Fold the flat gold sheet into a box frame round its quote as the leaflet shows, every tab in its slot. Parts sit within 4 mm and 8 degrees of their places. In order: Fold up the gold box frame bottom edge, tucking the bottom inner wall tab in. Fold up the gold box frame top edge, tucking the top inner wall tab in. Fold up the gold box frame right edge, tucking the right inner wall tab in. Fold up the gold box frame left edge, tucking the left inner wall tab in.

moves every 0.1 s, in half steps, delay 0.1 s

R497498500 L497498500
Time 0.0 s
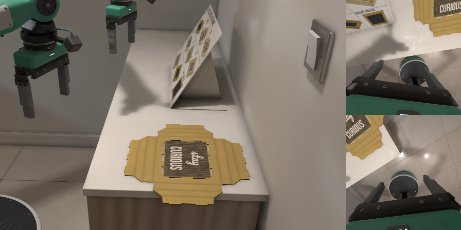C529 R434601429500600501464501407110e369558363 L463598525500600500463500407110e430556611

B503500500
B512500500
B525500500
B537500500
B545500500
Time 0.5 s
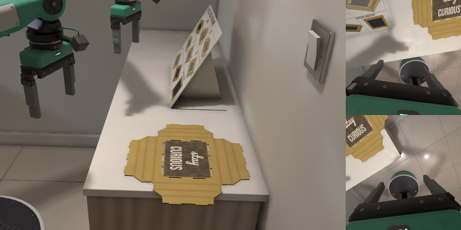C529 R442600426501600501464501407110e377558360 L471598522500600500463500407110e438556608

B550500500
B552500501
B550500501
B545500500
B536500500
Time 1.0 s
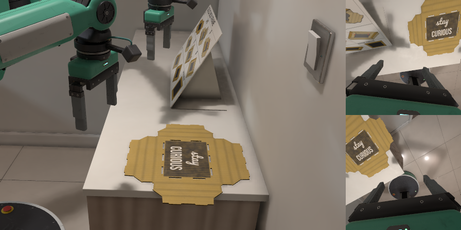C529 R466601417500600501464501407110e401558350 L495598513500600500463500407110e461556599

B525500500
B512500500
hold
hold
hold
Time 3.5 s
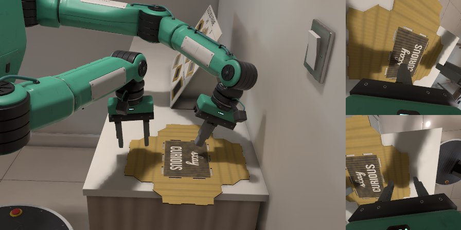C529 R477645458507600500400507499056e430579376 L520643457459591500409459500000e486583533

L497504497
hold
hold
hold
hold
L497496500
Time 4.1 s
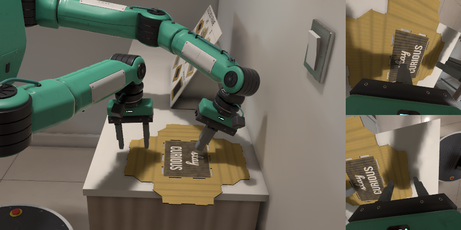C529 R477645458507600500400507501056e430580376 L520643457459591501409459501000e486583531

R496496499
L496496499
hold
hold
hold
R501514496 L501506493500502500500
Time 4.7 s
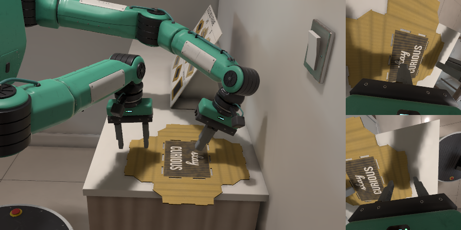C529 R476644458507600500400507501056e430579376 L520643457460591501409460500000e486583531

R501530493 L503516486
R501536493 L500526489500502500500
R499528496 L499528496e496508479
R497518500500500500500 L496526501e497512483
R499514501 L496520501e496512487
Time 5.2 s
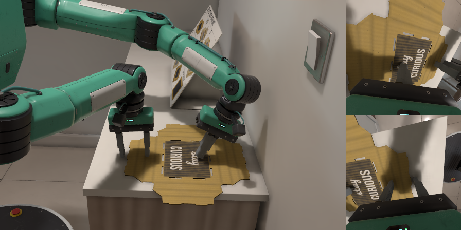C529 R477652457507600500400507501056e429583376 L521649455459591501409459502000e485585527

R497512500 L496518501
R499510499 L496522501
R499510499
hold
hold
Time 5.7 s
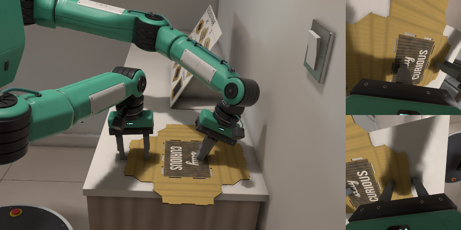C529 R477652457507600500400507501055e429584376 L521650455460592501408460502000e485586526

R504506504 L493528501
R511502509 L490534501
R518502510 L489536503
R521500507
R517496503
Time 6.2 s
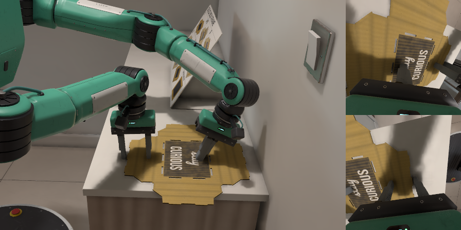C529 R479653458506600500400506500057e430584378 L521650455460592500408460502000e485586526

R516490502
R521484502501502499500
R527482502
R530486502501500499506
R531492500501500499500
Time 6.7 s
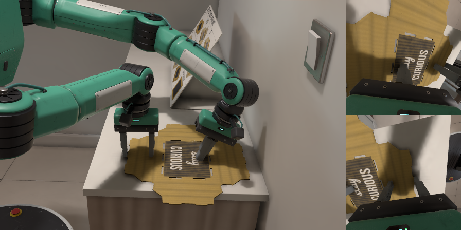C529 R480650458502600500400502500060e431583380 L521650455461592501408461502000e485586526

R533496499500500500500
R533498499501502499500
R530500499
R510494499500500500500
R504482499
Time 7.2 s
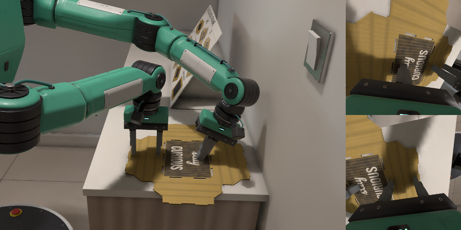C529 R485650458500600501400500501055e433582382 L521650455460592500408460502000e485586527

R499482499
R476490501500500494500
R458498500500500492500
R460514500500500486500
R476526498499500484500
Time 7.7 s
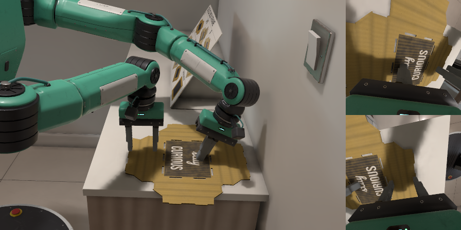C529 R480647458504600500400504501055e430581378 L521650455460592500408460502000e485586527

R489522500499500490500
R497508500
hold
hold
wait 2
R501502499
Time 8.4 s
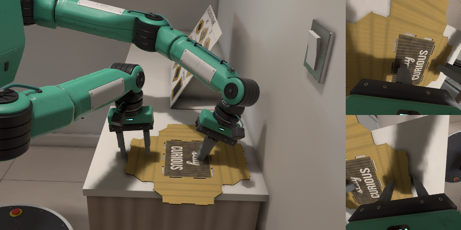C529 R478650458510599500401510501055e430582377 L521650455460592500408460502000e485586527

hold
hold
hold
R500510503500500503500
R501516504501502507500
R506514503
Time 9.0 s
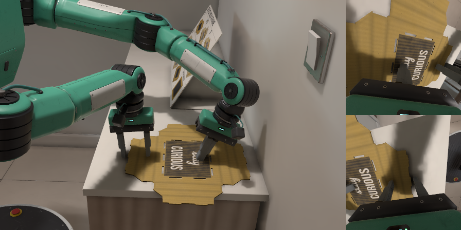C529 R478652459508600500400508501055e430584378 L521650455460592500408460502000e485586527

R514504500
R521502499
R523502500
R520496500
R521490499
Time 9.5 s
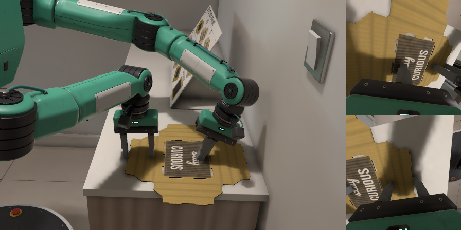C529 R480652459505600500400505501058e431584380 L521650455461592500408461502000e485586527

R525486500500500497500
R530488499501500499507
R530492499501500499500
R523498497500500500500
R513500499499500504510
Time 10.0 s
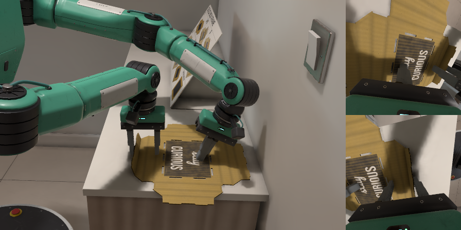C529 R484650459503600500400503501055e432582382 L521650455460592500408460502000e485586527

R509500497500500506500
R507496499501500504489
R507492499
R507486499
R501484499
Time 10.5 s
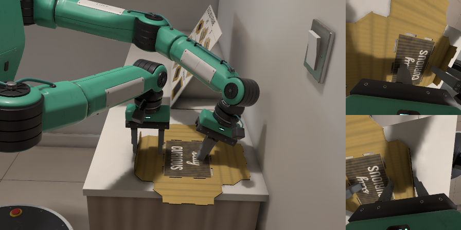C529 R486648459500600500400500501056e433582383 L521650455460592500408460502000e485586527

R480488500499500496500
R459498501500500492500
R460514500500500486500
R476528498499500484500
R489522500499500490500
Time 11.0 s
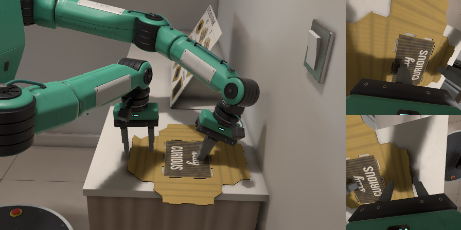C529 R479650459509600500400509501055e430582378 L521650455460592500408460502000e485586527

hold
hold
hold
R520504497500500508500
R537506498501500518500
R540506498501500521500
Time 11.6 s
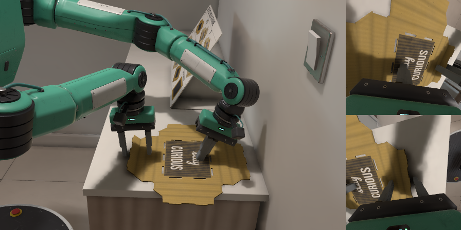C529 R482651459504600500400504502056e431583380 L521650455461592500408461502000e485586527

R533502499501500518500
R524504499501500513500
R516502499
R510496499500500494500
R507488499499500484500
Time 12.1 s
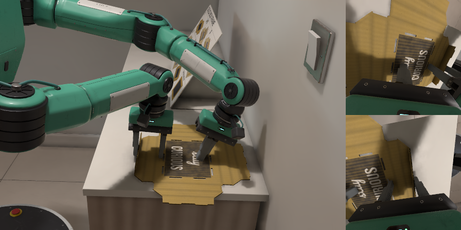C529 R486652459493600500400493501057e433584385 L521650455461592500408461502000e485586527

R504478499499500476500
R507470499500500475500
R520466497500500477500
R534464498499500479500
R540468498499500479500
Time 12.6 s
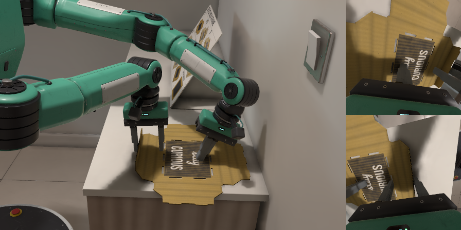C529 R488645459510599500401510501057e432579381 L521650455461592500408461502000e485586527

R538476499500500480500
R535490499500500483500
R531504497
R527522499501502501500
R524538499500502511500
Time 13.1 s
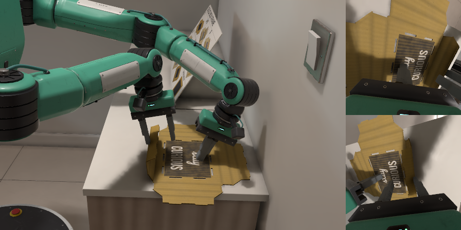C529 R496640458520598500402520501056e433576382 L521650455461592500408461502000e485586527

R521556499501500516500
R517560500501500516500
R508544500500500511500
R500524500500500506500
R486500500500502503500
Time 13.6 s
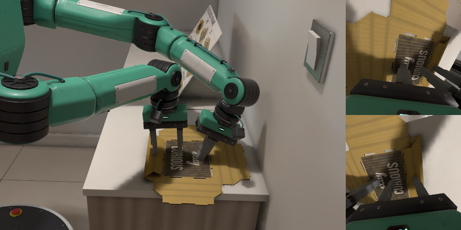C529 R499649458507600500400507501055e435582388 L521650455460592500408460502000e485586527

R472482500500502506500
R467470501
R470470501
R472482500
R475500500
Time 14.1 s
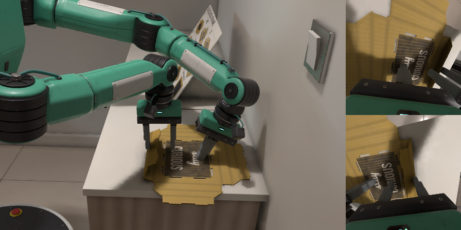C529 R493644458504600500400504502055e434579385 L521650455460592500408460502000e485586527

R483530500500500497500
R492552500
R497548500500500500500
R501528499500500506500
R513510499501500507500
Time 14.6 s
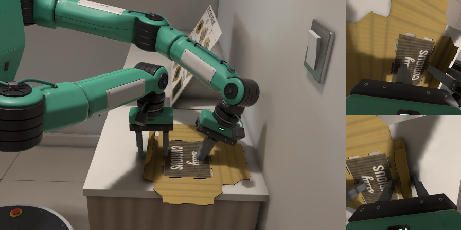C529 R490652459504600500400504502055e433584384 L521650455460592500408460502000e485586527

R524500499500500506500
R527490499500500497500
R523480500500500489500
R525476497500500483500
R527476499499500484500
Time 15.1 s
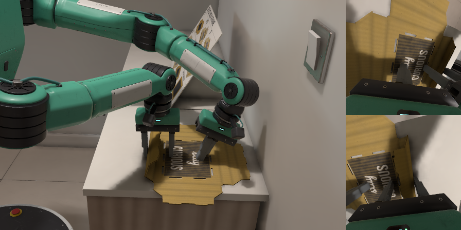C529 R494650458506600500400506502056e434582386 L521650455461592500408461502000e485586527

R525486497500500489500
R523494497500500492500
R514500497
hold
hold
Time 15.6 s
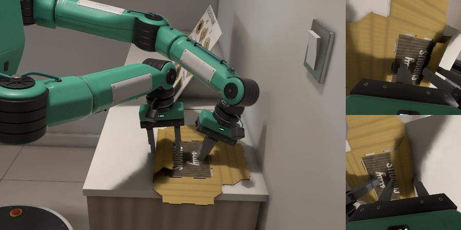C529 R498647458512599500401512502056e434581386 L521650455461592500408461502000e485586527

hold
R504502499500500497484
hold
hold
hold
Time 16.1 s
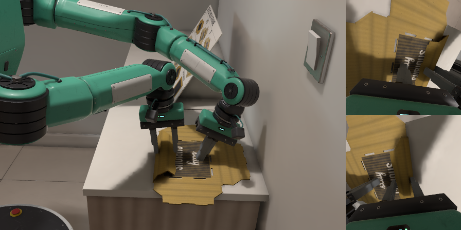C529 R498648458513599500401513502041e434581386 L521650455460592500408460502000e485586527

R507498499
R509496497500500497500
R504500499
R493508499500500503500
R483516500500500508500
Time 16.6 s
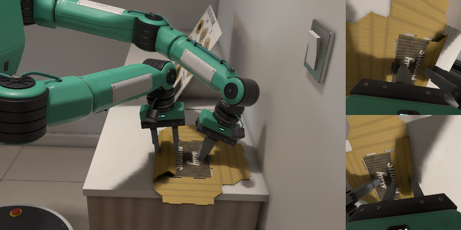C529 R498648458512599500401512502040e434581386 L521650455460592500408460502000e485586527

R480520500500500514500
R484518498501500513500
hold
hold
hold
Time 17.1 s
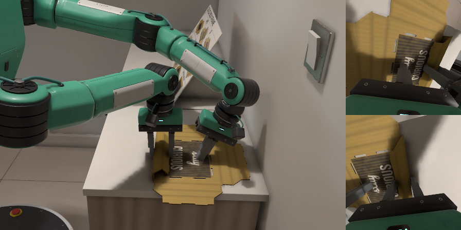C529 R495651458504600500400504502040e434583387 L521650455460592500408460502000e485586527

R500500500
R500500500500500500490
R500500500500500500490
R500502500499500501490
R500502500500500503490
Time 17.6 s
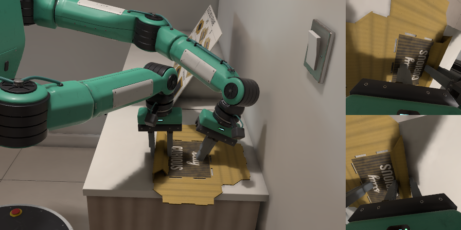C529 R495650458505600500400505502032e434582387 L521650455461592500408461502000e485586527

R500502500500500500500
R499496499500498494500
R497494500500498494492
R500496500501500501500
R503500500500500508500
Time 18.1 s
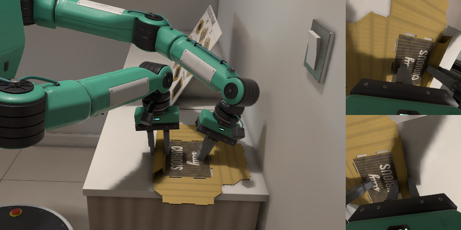C529 R494650458508600501400508502025e434582385 L521650455460592500408460502000e485586527

R506506500500500511500
R506512500500500511500
R503516500500500508500
R500518500500500506500
R497518500
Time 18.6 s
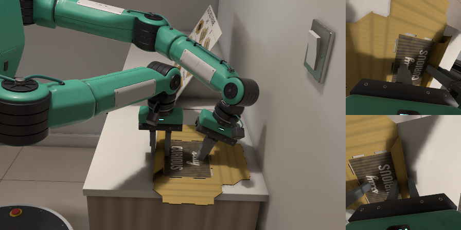C529 R494651458499600500400499502025e435583388 L521650455461592500408461502000e485586527

R500516500
hold
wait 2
L491530503
L494522503
R500504500 L496494501
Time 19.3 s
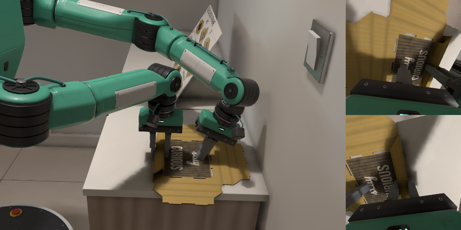C529 R494652458499600500400499502025e435584388 L521650455460592500408460502000e485586526

R499500501 L494464503
R493500507 L489450508
R480500517 L481450518e508474528
R469500528 L471472528
R464500535 L467486535
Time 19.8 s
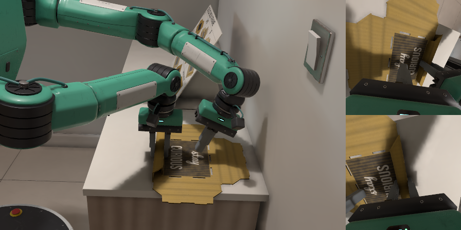C529 R491652461499600500400499502024e435583388 L518641459460592501408460502000e486581534

R464500538 L463496536
R464500538 L463498536
R463500536 L463500536
R464500535 L464498535
R470502529 L470498529e497494537
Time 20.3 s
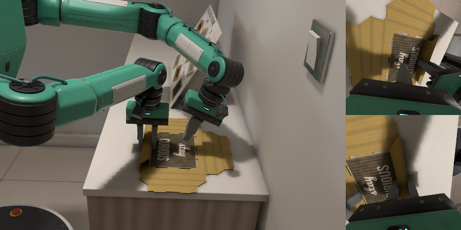C529 R483651470499600500400499502024e436584391 L509641467459591501409459502000e486582549

R476502521 L479498521e497494525
R484502510 L487498510
L494500503
hold
hold
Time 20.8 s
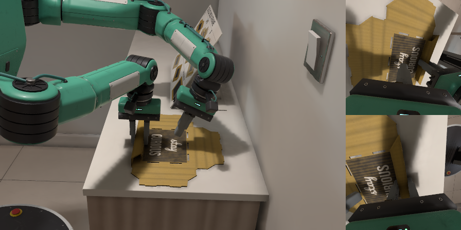C529 R479651474499600500400499502024e436584392 L506641471459591501409459502000e485581553

R499500499500500500514
R499494499 L497496500
R499468499 L499488499
R499444499 L501482499500500497500
R507454499500500489500 L517484497500500489500
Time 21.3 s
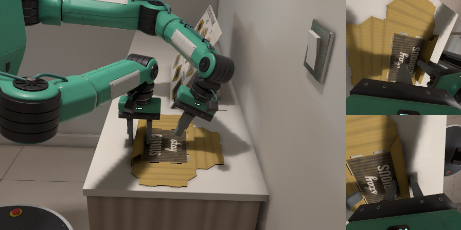C529 R479648474499600500400499502038e436581392 L506640471459591501409459502000e486580553

R516482499500500477500 L538494499500502480500
R523496497499498470500 L562500498500502477500
R527498496497498469500 L578502497499500476500
R530496496499500470500 L585502495499500476500
R528496497500500469500 L582504495500500475500e503488469
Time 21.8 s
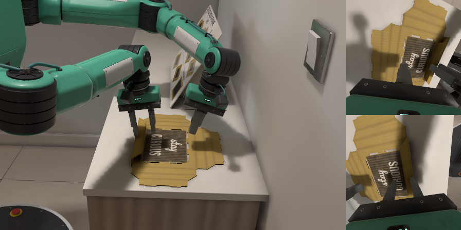C529 R484644474520598500402520501038e436578390 L520639471475597501403475502000e486578550

R524494496500500469500 L564510496500500475500
R516496496499500470500 L542514498499500476500
R508496500499500482500 L518510499499502484500
hold
L499498499500500497500
